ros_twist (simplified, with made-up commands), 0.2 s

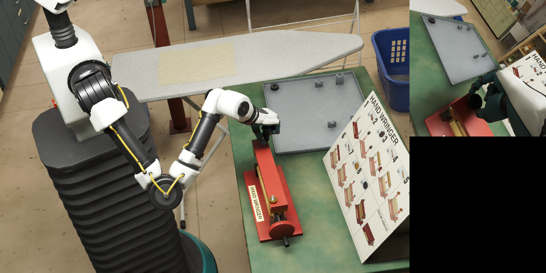R 443 -310 179, 0 0 -100, 98 22 0, 7, tips -1 33 124, 31 64 125, 6 45 74, -10 41 66, -21 40 60. Base. Camera -82 -1406 1291, 22 71 -66, 90 -40 -14

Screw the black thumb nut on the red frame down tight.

twist: {linear: {x: 0.000, y: 0.000, z: 0.000}, angular: {x: 0.00, y: 0.00, z: 0.00}}
gripper: {position: 0.011}
thumb: {thumb_x: -0.009, thumb_y: -0.024, thumb_z: 0.003}
index: {index_x: 0.000, index_y: 0.025, index_z: 0.003}
middle: {middle_x: 0.000, middle_y: 0.000, middle_z: 0.000}
ring: {ring_x: 0.000, ring_y: 0.000, ring_z: 0.000}
little: {little_x: 0.000, little_y: 0.000, little_z: 0.000}
cmd_vel: {linear: {x: 0.000, y: 0.000}, angular: {z: 0.00}}
